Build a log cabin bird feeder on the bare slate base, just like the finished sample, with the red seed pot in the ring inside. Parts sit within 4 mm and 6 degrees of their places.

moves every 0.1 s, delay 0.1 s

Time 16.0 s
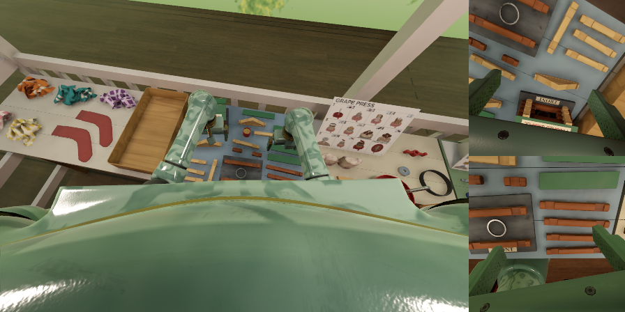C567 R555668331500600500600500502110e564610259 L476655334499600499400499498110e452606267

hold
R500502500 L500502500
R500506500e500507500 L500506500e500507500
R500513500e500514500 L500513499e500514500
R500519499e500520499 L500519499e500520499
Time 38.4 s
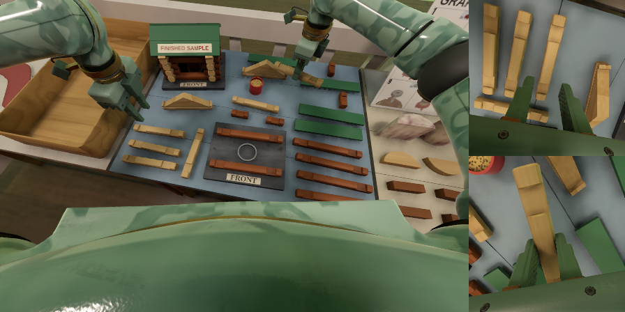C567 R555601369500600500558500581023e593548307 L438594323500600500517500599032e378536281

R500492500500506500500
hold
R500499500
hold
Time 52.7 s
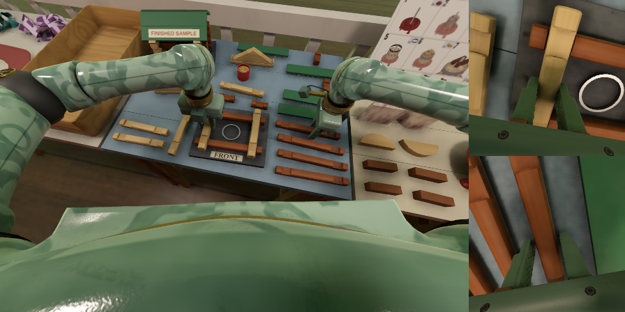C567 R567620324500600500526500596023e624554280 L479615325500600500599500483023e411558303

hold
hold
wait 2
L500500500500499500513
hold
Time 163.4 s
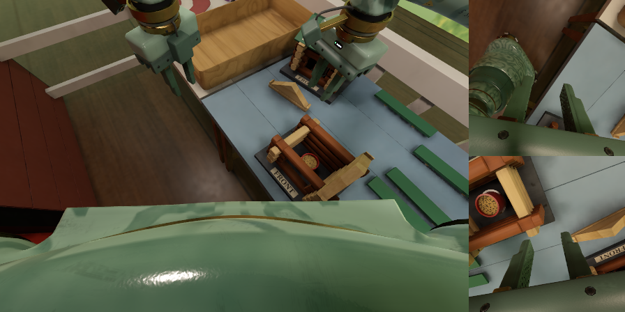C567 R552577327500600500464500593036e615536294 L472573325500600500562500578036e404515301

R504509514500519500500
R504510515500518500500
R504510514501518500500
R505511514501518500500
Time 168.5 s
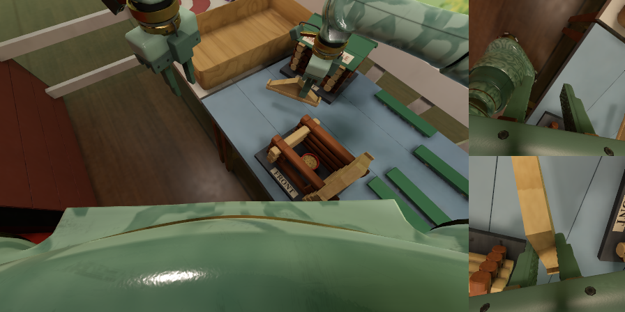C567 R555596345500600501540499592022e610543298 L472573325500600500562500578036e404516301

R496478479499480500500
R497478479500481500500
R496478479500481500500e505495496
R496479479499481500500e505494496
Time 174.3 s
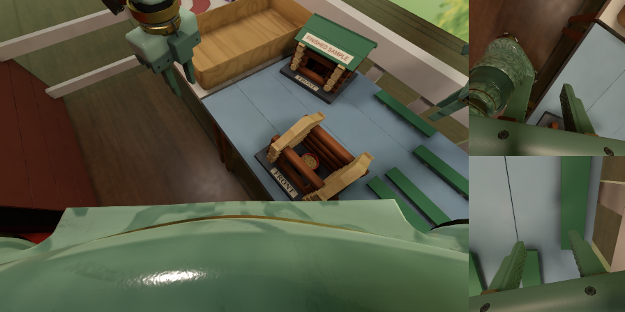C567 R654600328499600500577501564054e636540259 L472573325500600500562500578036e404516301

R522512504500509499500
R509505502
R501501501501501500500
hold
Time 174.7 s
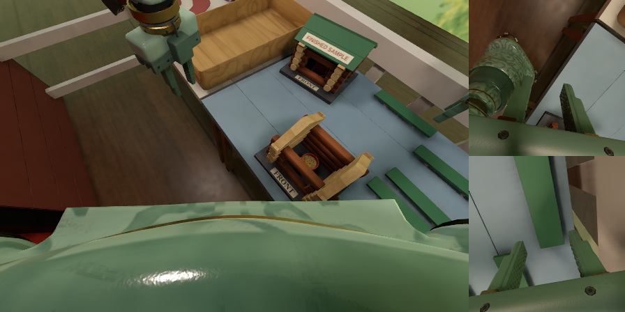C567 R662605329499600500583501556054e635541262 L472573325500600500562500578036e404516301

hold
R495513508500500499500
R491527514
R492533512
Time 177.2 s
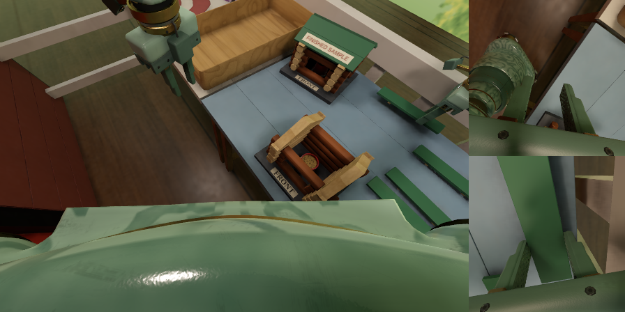C567 R659613334500600500575500566043e633545267 L472573325500600500562500578036e404516301

R500493499500488500500
hold
R500498500500498500500
hold
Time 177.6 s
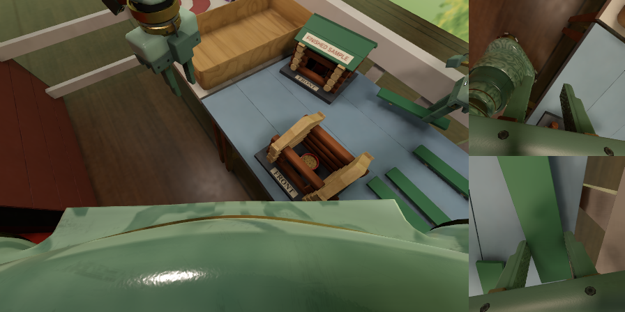C567 R659611333500600500565500576043e633545267 L472573325500600500562500578036e404516301

hold
R500499499
R500495499 L500495499
R500488499e499492499 L500489499e500490497
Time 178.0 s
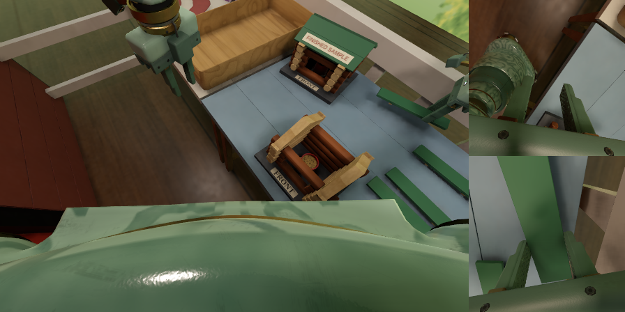C567 R659611333500600500565500576043e633545267 L472573325500600500562500578036e404515301

R500481500e497487499 L500482499e501482495
R500475499501500500500e497485499 L500475498501500500500e501478494
R499474499e497485499 L500474498e502477494
R499474500e497483500 L500474499e502476494
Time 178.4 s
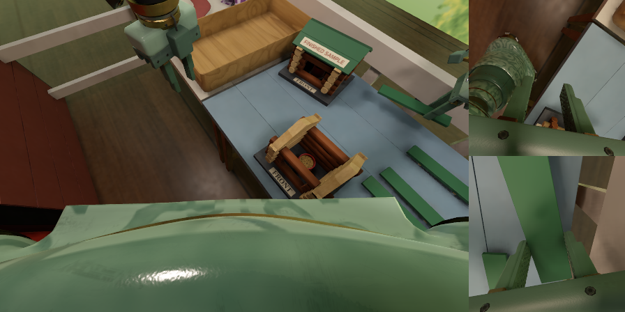C567 R659608337500600501565499576043e632547269 L472571328500600501562499578036e404514302

R500479500e496484501 L500479500e502480496
R500481500e496484502 L499481500e501481496
R500480499e496483501 L500480500e501480496
R500477499e496483501 L500478499e502479496
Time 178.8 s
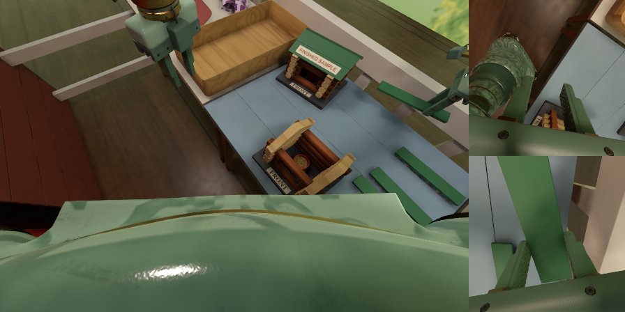C567 R659608339500600501565500576043e630547272 L472571330500600501562499578036e405513302

R500478500e496482502 L500478499e502479496
R500480500e496483502 L500480500e501481497
R499480500e496484502 L500480500e502481497
R500478500e495484502 L500479500e502480497
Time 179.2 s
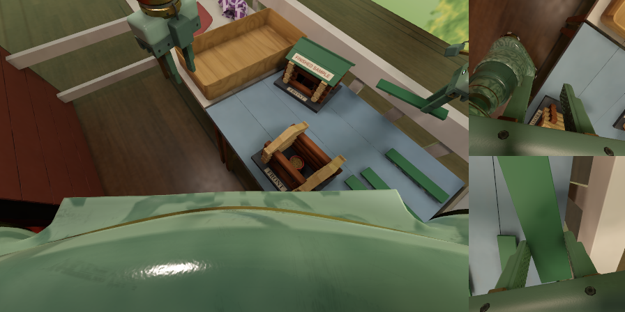C567 R659609342500600501565500576043e629549275 L472571333500600501562499578036e406514304

R500479500e495484503 L500480499e501481497
R500484499e494486503 L499484500e501484498
R499491500e495491503 L499491500499500500500e501490499
R500497500e497497502 L500497500
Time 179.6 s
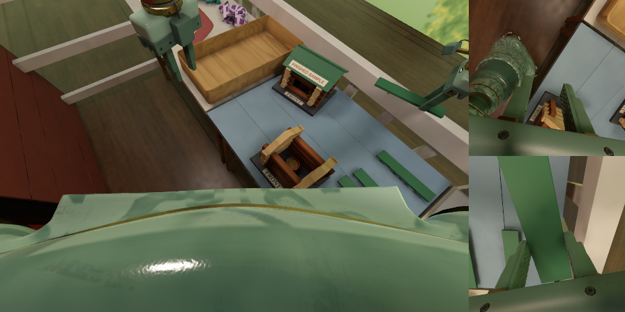C567 R659611344500600501565500576043e626553279 L471573336500600500562500578036e406517305

hold
hold
hold
hold
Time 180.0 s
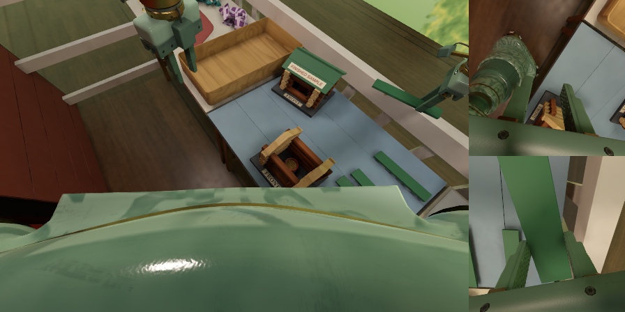C567 R659611344500600501564500576043e626554279 L472574336500600500562500578036e406517305

B500500497
B500500484
L500499500 B500501465
B501502449
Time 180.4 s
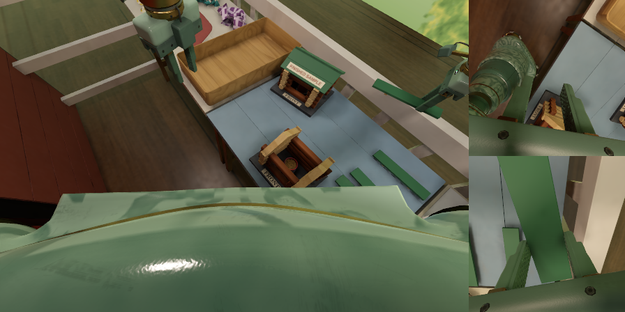C567 R659611344500600500564500576043e626553279 L472574336500600500562500578036e407517305

B501502441
B501502442
B500501448
B500501462
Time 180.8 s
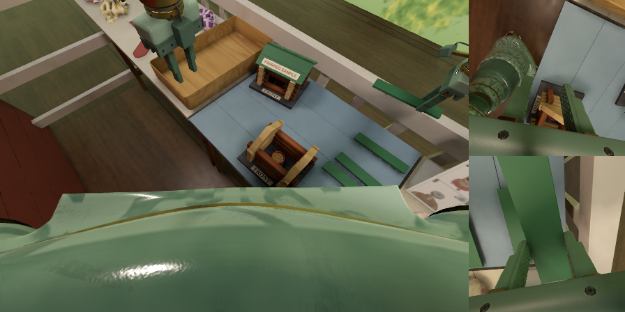C567 R659611344500600501565500576043e627553277 L472573336500600500562500578036e408517307

R499499499499500500500 B500501481
hold
hold
hold
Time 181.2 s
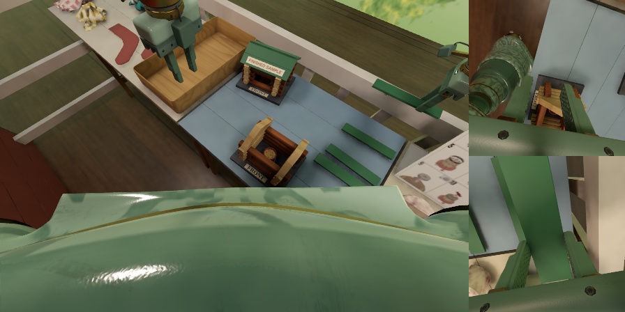C567 R659611344500600500565500576043e626553280 L472573336500600500562500578036e407517305

hold
R487496496499500501500
R471492493497500503500
R458492489495500504500
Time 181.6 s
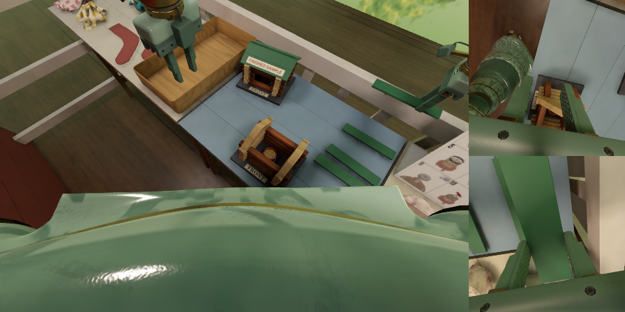C567 R655610343499600499565501576043e627554276 L472573336500600500562500578036e406517305

R451493487494500506500
R447496485493500506500
R447497485493500506500
R446498486493500506500
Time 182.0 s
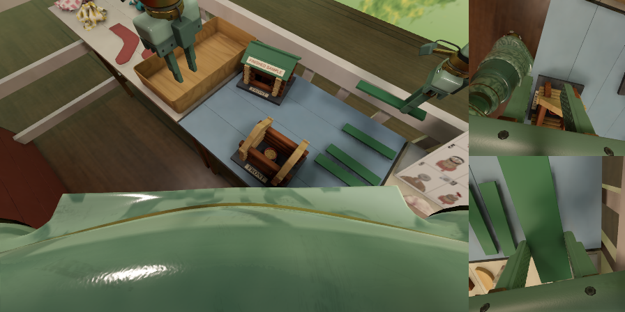C567 R635608338493599491564511576043e631553271 L472573336500600500562500578036e406517305

R446499486493500506500
R446500486493500506500
R447501486494500506500
R446502487494500506500
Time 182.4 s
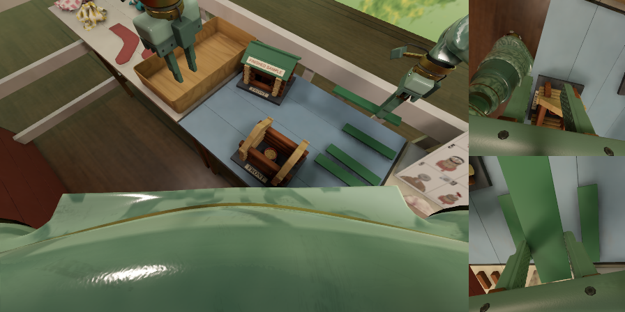C567 R613608333486597482563523574043e630554271 L472573336500600500562500578036e406517305

R446503487494500506500
R446504486493500506500
R446505486493500506500
R447506487494500506500
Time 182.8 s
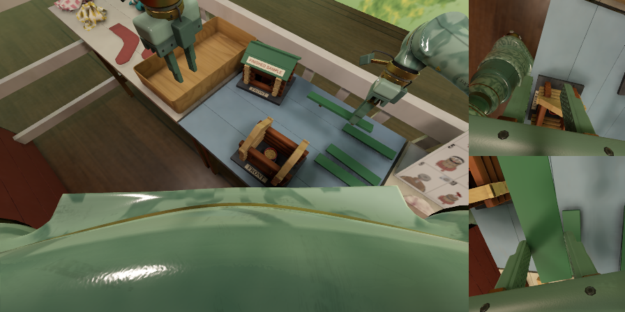C567 R591609328479594474561534572043e628557275 L472573336500600500562500578036e406517305

R447507487494500506500
R448509487494500506500
R449510487495500505500
R458511489496500504500
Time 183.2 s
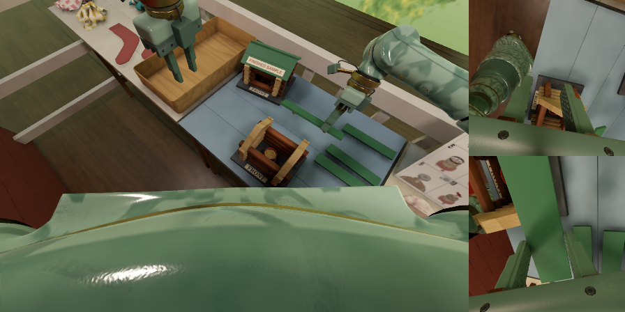C567 R569613323471589466558545568043e622562281 L472573336500600500562500578036e406517305

R468510492496500504500
R483506495
R494502498
hold
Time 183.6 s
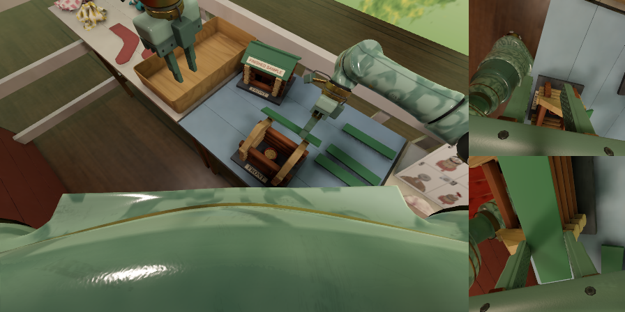C567 R557617320468587462556550566043e618566283 L472573336500600500562500578036e406517305

hold
hold
hold
R498504499501500499500
R497508497
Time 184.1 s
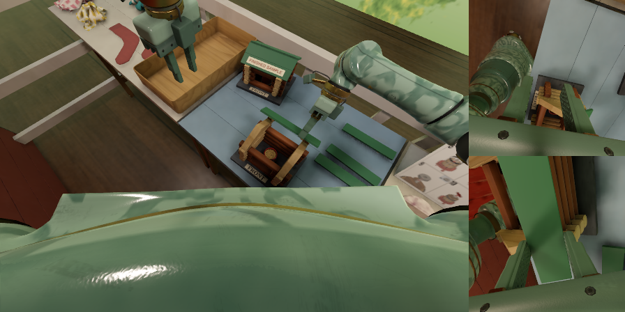C567 R557617320468587462556549566043e618566283 L472573336500600500562500578036e406517305

R495511495501500499500
R495512495
R497509495
R498505497
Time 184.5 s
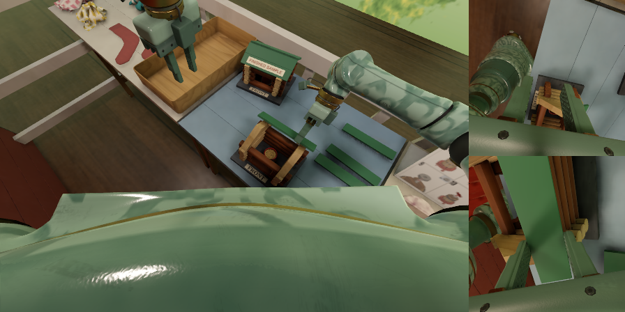C567 R555622318469588463557548567043e617569282 L472573336500600500562500578036e406517305

hold
hold
hold
R500499499500500500510
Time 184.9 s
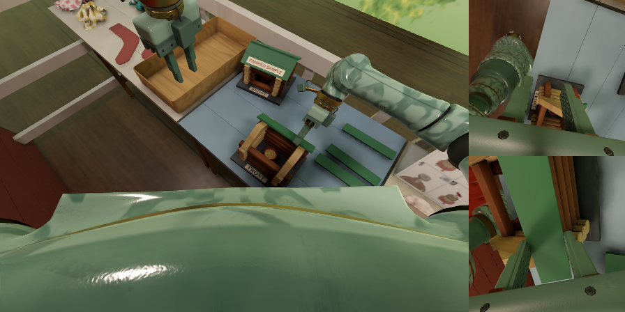C567 R555623318469588463557548567043e617569282 L472573336500600500562500578036e406517305

R500500499500500500509
hold
R500500500
R504493501
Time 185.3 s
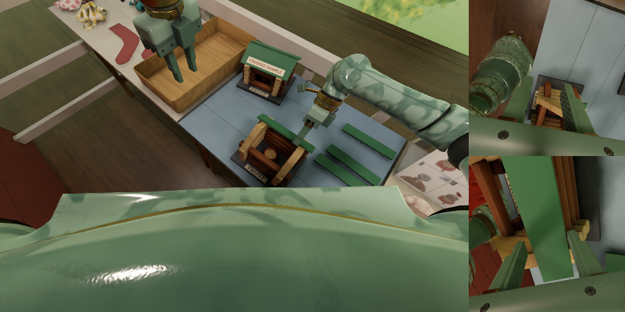C567 R555623318469588463557548567052e617569282 L472573336500600500562500578036e406517305

R512483504501500499500
R525481505503500498500
R540488505505500497500
R550496504505500496503e519488479
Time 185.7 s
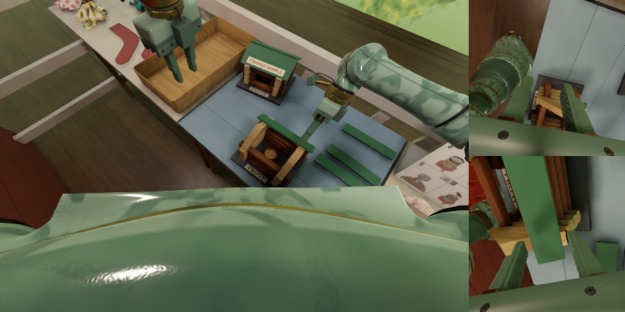C567 R565617320471590467558544569052e623563279 L472573336500600500562500578036e407517305

R553502503505500495500
R553506504506500494500
R554508504506500494500
R553509503506500495500
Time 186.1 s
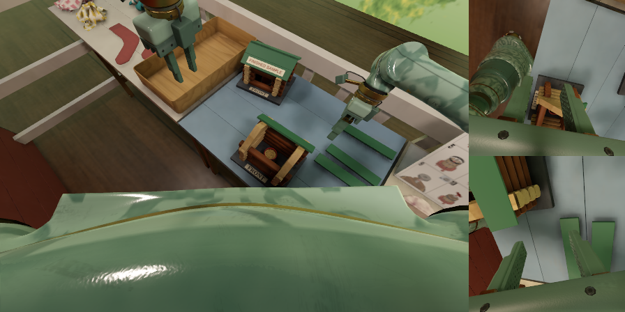C567 R588619321478594474561534572055e629559270 L472573336500600500562500578036e406517305

R553510503506500495500
R552511503506500494500
R552512504506501494500
R552513504507501495500
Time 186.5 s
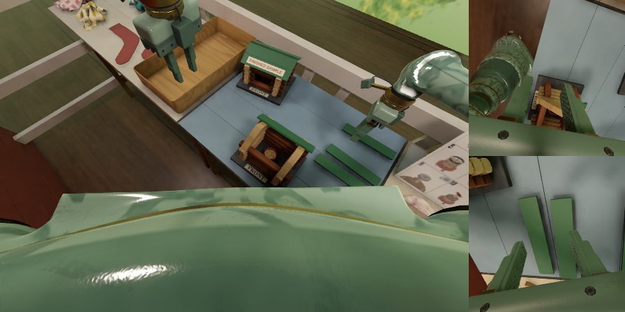C567 R610624323485597482563523574055e633555263 L472573336500600500562500578036e406517305

R552514503507500495500
R551515503506500494500
R551516504506500494500
R550517504507500495500
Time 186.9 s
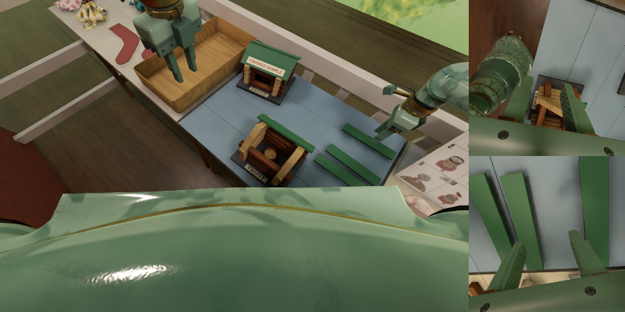C567 R632630324492599491565512575055e634555260 L472573336500600500562500578036e406517305

R549519504507501495500
R545519504506501495500
R536518503504500496500
R523513502503500497500
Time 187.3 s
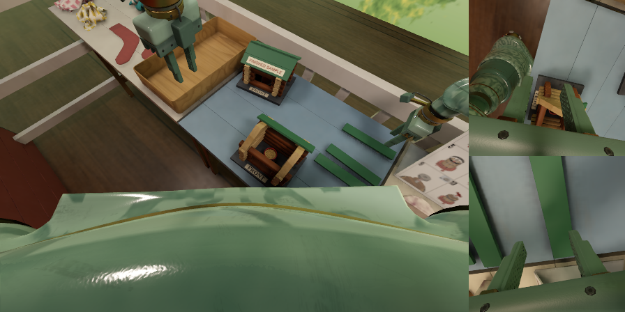C567 R651638325498600498565503576055e633558261 L472573336500600500562500578036e406517305

hold
R501501500
hold
hold
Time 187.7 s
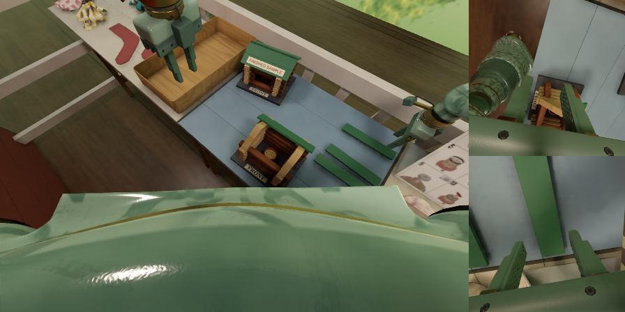C567 R654639325499600500566500575055e632559261 L472573336500600500562500578036e406517305

R499514500
R499529500500501499500
R499534500
R499529500
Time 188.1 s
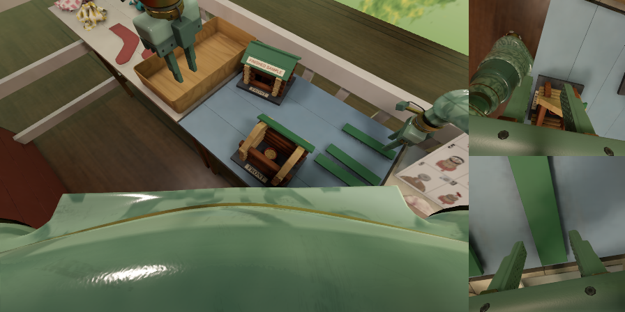C567 R653649325500600500566500575055e629565264 L472573336500600500562500578036e406517305

R500520500
R500511500
hold
hold
